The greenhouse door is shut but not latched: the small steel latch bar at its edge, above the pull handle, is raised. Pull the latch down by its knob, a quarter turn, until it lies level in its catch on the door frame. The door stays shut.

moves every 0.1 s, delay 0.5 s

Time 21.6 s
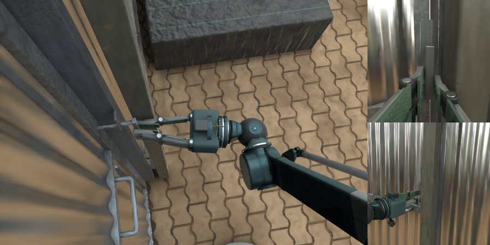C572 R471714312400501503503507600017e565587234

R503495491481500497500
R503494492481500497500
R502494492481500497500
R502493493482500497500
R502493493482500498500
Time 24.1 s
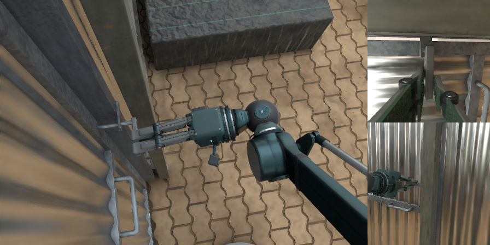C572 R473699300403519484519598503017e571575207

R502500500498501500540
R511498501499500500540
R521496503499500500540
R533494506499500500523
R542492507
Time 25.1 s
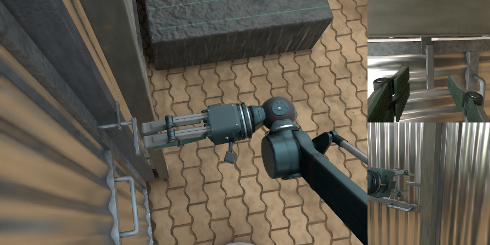C572 R488695302403519484520598498074e575574203

hold
R499501501
hold
R500500500
hold
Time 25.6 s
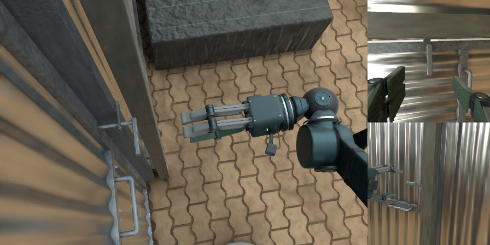C572 R508691305403519484520598498090e580574202

hold
hold
hold
hold
hold
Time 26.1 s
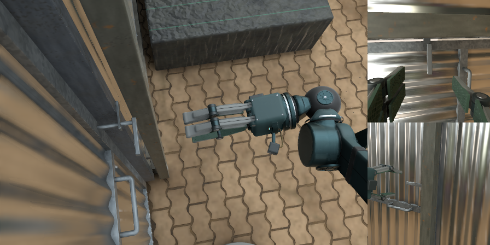C572 R508691305403519484520598498090e580574202

hold
hold
hold
hold
hold
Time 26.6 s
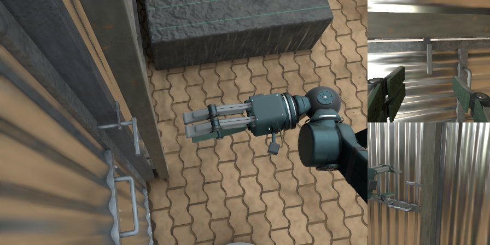C572 R508691305403519484520598498090e580574202

done
